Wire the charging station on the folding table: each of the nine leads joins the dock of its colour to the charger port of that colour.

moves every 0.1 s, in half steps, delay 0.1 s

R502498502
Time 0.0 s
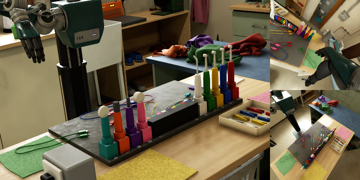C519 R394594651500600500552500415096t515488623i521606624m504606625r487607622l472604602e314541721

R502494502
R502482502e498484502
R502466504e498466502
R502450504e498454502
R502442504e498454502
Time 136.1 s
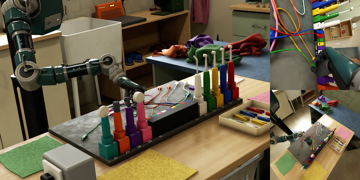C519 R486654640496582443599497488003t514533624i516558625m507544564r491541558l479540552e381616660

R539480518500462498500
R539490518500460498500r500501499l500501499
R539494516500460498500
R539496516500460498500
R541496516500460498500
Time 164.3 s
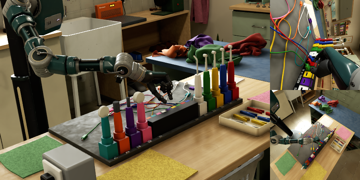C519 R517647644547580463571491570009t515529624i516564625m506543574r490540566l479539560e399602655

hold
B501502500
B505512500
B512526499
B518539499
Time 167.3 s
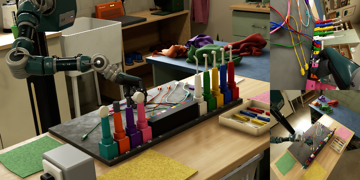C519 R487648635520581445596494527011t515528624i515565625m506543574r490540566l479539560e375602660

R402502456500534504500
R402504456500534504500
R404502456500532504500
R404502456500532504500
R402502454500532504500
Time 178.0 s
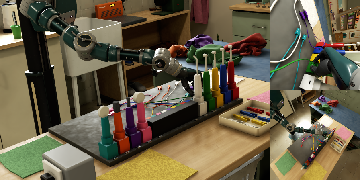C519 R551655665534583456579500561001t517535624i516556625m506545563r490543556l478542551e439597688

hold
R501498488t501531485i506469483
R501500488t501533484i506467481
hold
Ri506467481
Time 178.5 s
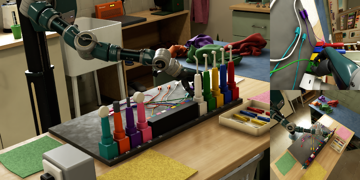C519 R551656665534583456579500561000t516535624i517556625m506545563r490543556l478542551e439597688

R502500490
hold
R501498488
R499498486
hold
R501498488
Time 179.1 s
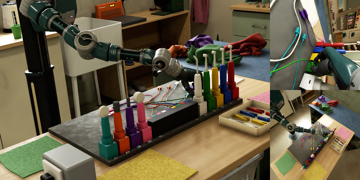C519 R551656665534583456579500561000t516535624i517556625m506545563r490543556l478542551e440597688

hold
hold
R498498494
R496500500t500526489i504474487
R496500500t500509497i501491497
Rt501500500i500501500
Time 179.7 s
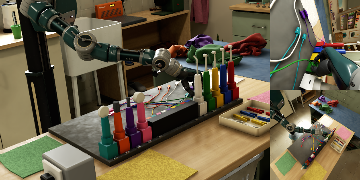C519 R551656665534583455579500561001t516535624i517556625m506545563r490543556l478542551e439598688

Rt501499500i500501500
Rt500498500i500501500
Rt500497500i500501500
Rt499495500i499504499m500500502r500499501l500499501
Rt499497500i499505499m500499505r500499502l500500503
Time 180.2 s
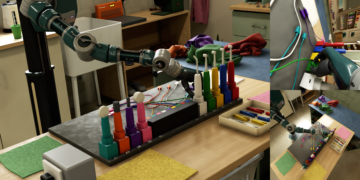C519 R551656664534583455579500561006t516532624i517560626m506545563r490543556l478542551e438598687

Ri498505499m500499504r500498506l500499504
Ri499502500m500499507r500499504l501498506
Rr500497504
Rm500500505r500498503l500500502
Rr500499503l500500502
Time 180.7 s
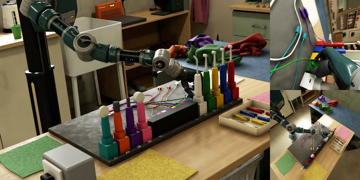C519 R551656664534583455579500561010t516529624i515565625m507543571r490539562l478540558e438598687

Rm500500502
hold
Rr500501501l501499501
Rr500501501
Rr500501501
R496496504
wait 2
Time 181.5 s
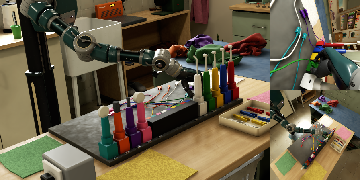C519 R550656664534583455579500561010t516529624i515565625m507543574r490540566l479539560e438598687

hold
R489478512
R479458515t500498500i500502500
R456452502500510500500
R437462481500522500500
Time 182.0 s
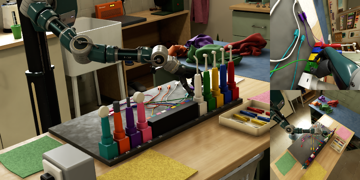C519 R548651666534582455580500561011t515528624i515566625m507543574r490540566l479539560e434599684

R422480459500532500500
R419494440500536500500
R417504432500538500500
R417504430500538500500
R415504430500538500500
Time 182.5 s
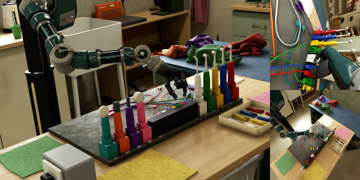C519 R528648652520582447593500536013t515527624i515567625m507543574r490540566l479539560e416605672

R415504430500540500500e441508475
R417504430498540500500
R419504430498538500500
R425510437500536500500
R432516443500532502500
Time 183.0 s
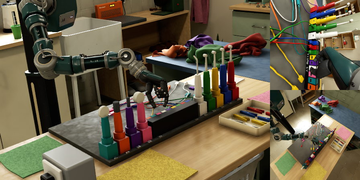C519 R507649634502582443600499503013t515527624i515567625m507543574r490540566l479539560e401607667

R452524460498522502500
R469526477498514500500
R484520491
hold
hold
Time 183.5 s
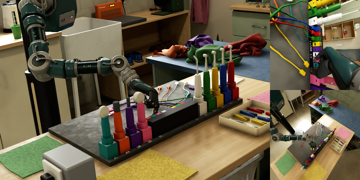C519 R497655626494582443599499489013t515527624i515567625m507543574r490540566l479539560e395609667

hold
hold
hold
R502500502
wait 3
R498520504500504498500
R498542506498508494500
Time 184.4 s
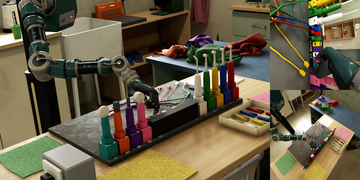C519 R498655626494582443599500489013t515527624i515567625m507543574r490540566l479539560e395609667

R500550506
R500538504
R500520502
hold
hold
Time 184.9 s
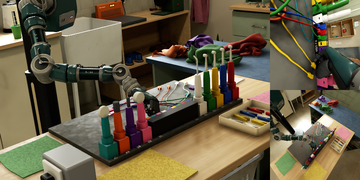C519 R498663627494582443599497485013t514527624i515567625m507543574r490540566l479539560e396613670

R496500500500502500500
R496496502500504500500t502501501i500498500
Rt501503501i500496500
Rt500503500i500496500
Rt500505500i500496500
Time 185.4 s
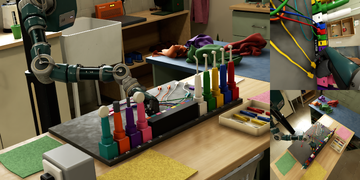C519 R497663627493582443599497483010t515529624i515565625m507543574r490540566l479539560e396613670

Rt500505500i500496500
Ri500495500
Rt501503499i501497499
Rt502512496i502489496m500500498r500500498l500500498
Rt502520492i503481492m500500497r500500497
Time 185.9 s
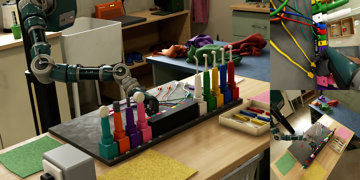C519 R497663627493582443599497483005t515532625i516561625m507543574r490540566l479539560e396613670

Rt502515495i502486495m500500497l501500497
Rt501510497i502490497m500500497r500500497l501501497
Rm500500497r500500497
Rm500500497l501500498
Rm500500497r500500497l500500498
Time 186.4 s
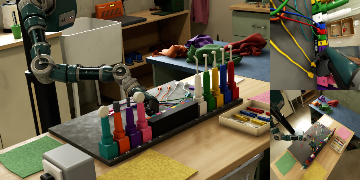C519 R497663627493582443599497483003t515534624i516561625m507543569r490540561l479540556e396613670

hold
Ri501489496m500500497r500501497l500500498
R498484502
R500462502m500500497l500501498
R502444506500494500500
R505436516500484500500m500501498r500501499
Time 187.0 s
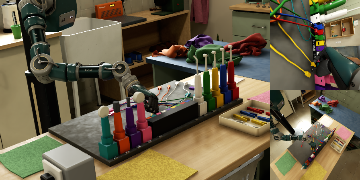C519 R497659627493582443599497483004t515533624i516560625m507544564r490541557l478540552e395613670

R507444524500472498500
R511460527500466498500m500501499r499501499l500501499
R511480528500462500500t501512496i502488496r499502499
R513488529500460500500t501511497i502489497
R513494531500460498500t501512496i502488496
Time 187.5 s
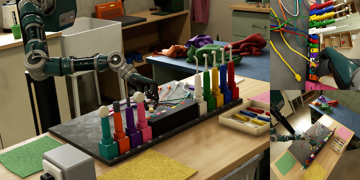C519 R500649632508582443599497510004t515533624i516560625m507545563r490543556l478542551e391607664

R513494529502460498500
R513496529502460500500t501515495i502485495
R513498527500462500500t502517494i503483494
R513502529500462498500t503520493i504481492
R513504529502460498500t503518494i503483493
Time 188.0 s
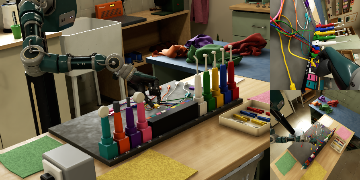C519 R505649639527582449591496542004t514534624i516560625m507545562r490543556l478542551e390601659

R515506523502462498500t503520493i503481492
R517514517502466500500t503522491i502479491
R518522509500474500500t504525490i503476490
R518530501500484498500t504518494i501483494
R512526497t503510497i502490497
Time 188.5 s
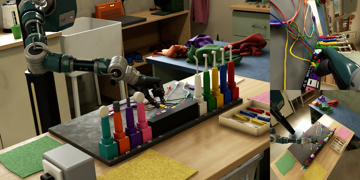C519 R510652642541582460575495566003t514534624i516560625m507545562r490543556l478542551e394598659

R504516498
hold
R498498504
hold
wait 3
R508498494498502500500
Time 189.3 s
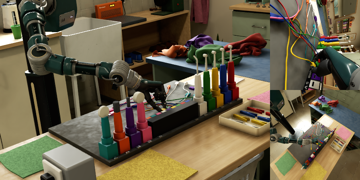C519 R511655642542582461574494567004t515533624i517560625m507545562r490543556l478542551e396600660

R515498489496502500500
R512498491
hold
hold
hold
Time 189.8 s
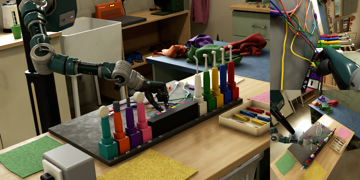C519 R513655639541581459575495566004t515533624i517560625m507545562r490543556l478542551e399600661

hold
R502500498
R504500496
R506498494
R504498496
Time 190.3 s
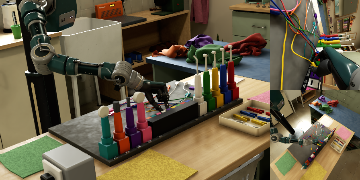C519 R514656639541581459575495566004t515533624i517560625m507545562r490543556l478542551e400600662

R500496496
R498496498t502513496i501487495
R502496500t502515495i502485494
R504500504t501511497i501489496
R502500502t502514495i502486495
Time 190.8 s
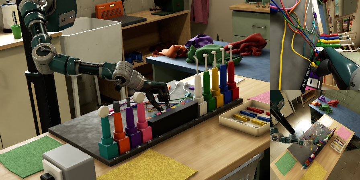C519 R514655638541581459575495566004t516533624i516560625m507545562r490543556l478542551e401600662

R498500498t501517494i502484494
R500500496t502520493i503482493
R502498496t502523491i504479491
R504498494t502525490i504476490
R506498494t502526489i502475488
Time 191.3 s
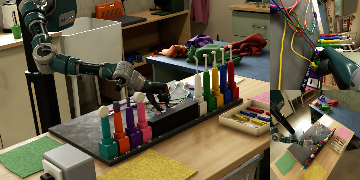C519 R514656637541581459575495566003t517534624i519560625m507545562r490543556l478542551e402600662

R508498494
R508496490
R509498488
hold
Ri504477490
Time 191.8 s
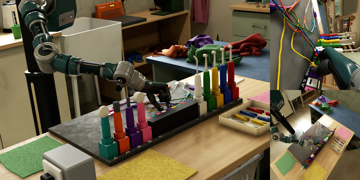C519 R515655637541582460575495567003t516534624i516559624m507545562r490543556l478542551e403600663

hold
hold
Ri501476489
Rt501531486i501471485
R506500492t502532485i502470484
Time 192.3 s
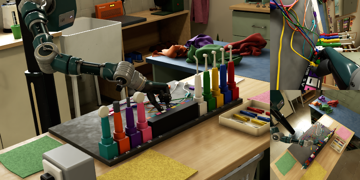C519 R515655636541582460575495566003t518534624i520559625m507545562r490543556l478542551e404600663

R508500490
R511498488
hold
hold
hold
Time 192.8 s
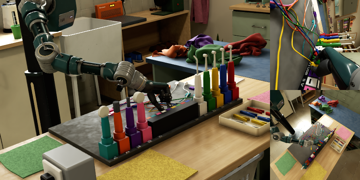C519 R516655636541582460574495567003t517534624i517559624m507545562r490543556l478542551e405600663

hold
R502500498
R498498502t501525490i504477490e494494494
R496498502t500509497i501492497
Rt501500500i501500500
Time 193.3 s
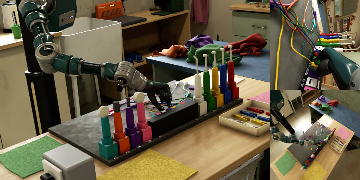C519 R516656636541581459575495566003t517534624i516559624m507545562r490543556l478542551e404600663

R496498498t501499500i501501500
Rt501498500i501501500
hold
hold
hold
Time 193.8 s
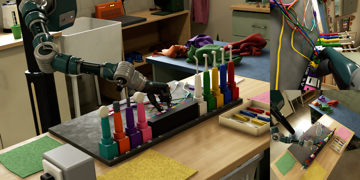C519 R516655636542581459575495566007t518532624i517563625m507545562r490543556l478542551e403599662

R492480510i499499499
R485462517
R481452523i500498499
R483460523t499498500i500500501m500499505r500499502l500499501
R489474516t498498500i499501501m500498507r500498506l501498505
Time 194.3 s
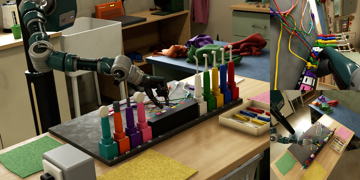C519 R513649638541581459575495566007t518531624i516561624m507545563r490543556l478542551e399597659

Ri499502501m500498508r500499504l501499504
Rm500498504r500497504l501498504
Rm499500502r500498504l501498503
Rt499500500m499500502
Ri500501500l500500502 B502504500
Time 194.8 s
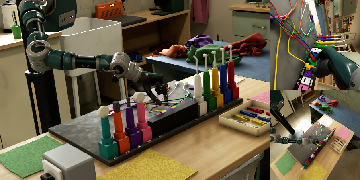C519 R512647639541581459575495566008t516530624i515564625m506542571r490539563l479538557e397596658

Rr500500502 B507515500
Rm500501502r500501502l500501501 B514530500
Rl500501501 B520541500
B521542500
Rm500501501 B516533500
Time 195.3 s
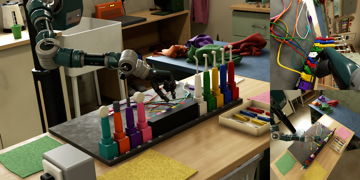C519 R523647648541581459575495566009t515529624i516565625m506543573r490540566l478539559e405596665

B508516500
hold
hold
hold
hold
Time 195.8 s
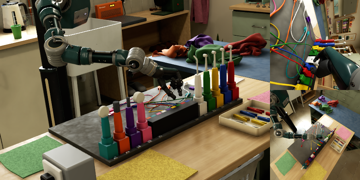C519 R527647651541581459575495566010t515529624i516565625m506543574r490540566l478539559e412596671

hold
hold
hold
hold
hold
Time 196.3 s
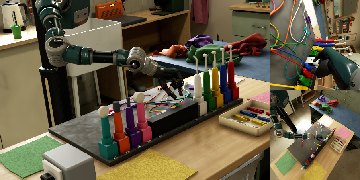C519 R528647652541581459575495566010t515529624i516565625m506543574r490540566l478539559e412596671

hold
R488498497500508500500t500499500
R474498489500516500500
R459500478498524502500
R449500472498530502500
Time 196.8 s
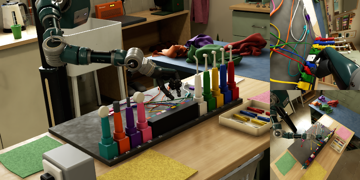C519 R524647650538581456579495561010t515529624i516565625m506543574r490540566l478539559e410595670

R445502470498536502500
R443502467500538502500
R441502467500538502500
R441502465500538502500
R441502465500540502500
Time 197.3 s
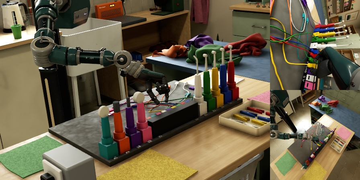C519 R510648641522582446594497534011t515528624i516565625m506543574r490540566l478539559e398595668

R442502463500540502500
R442502463500538504500
R442504463500538504500
R447506468498534502500
R453514472498530502500
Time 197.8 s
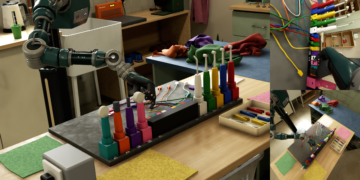C519 R495649631501582443600499501011t515528624i516565625m506543574r490540566l478539559e390596669

R469522481500522502500
R482528489500512502500
R492522500
hold
R498498504500500500500
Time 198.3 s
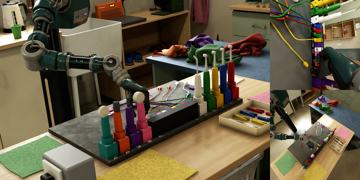C519 R488654627493582443599501488011t515528624i516565625m506543574r490540566l478539559e388598670

hold
R500498502
R500506502500500498500
R500520502500500496500
R498534504500500494500
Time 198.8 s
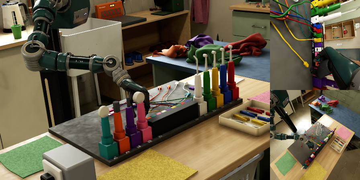C519 R489655627493582443599500488011t515528624i516565625m506543574r490540566l478539559e388599670

R496540502498500494500
R498536504
R498528502
R500516504
hold
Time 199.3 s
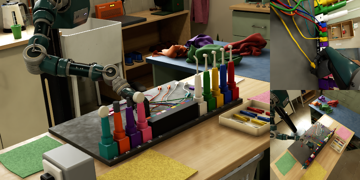C519 R488663627496582443599497488011t514528624i516565625m506543574r490540566l478539559e388603673

R498504502t501500501
Ri500499500
Rt502506499i500494498m500500499r500500499l501500499
Rt502500500i499500500m500501500r501500500l501500500
R500500500500502500500m500500501r500500501
R500496500500504500500t502502500i500501501m500500501r500500501l500500501
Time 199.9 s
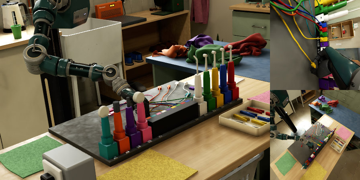C519 R488663628496582442599497488009t514529624i515563625m506544574r490540566l479539559e388603673

R500496500500504498500t501504500i500496500
R498498502500502498500
R498498504t500504500i500495500
Rt501504500i501496500
Rt501504500i501496500
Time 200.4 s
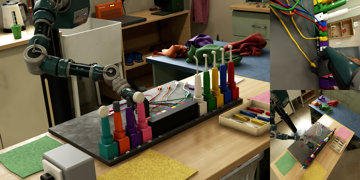C519 R488663627495582443599496486004t514533624i516560625m506543575r490540566l479539560e388604674

Rt501503499i501496499
Rt502512496i502488496m500500497r500500497l500500498
Rt503519493i503481492
Rt502518493m500500497r500500497l501500497
Rt501510497i501489496m500500497r500500497l501501497
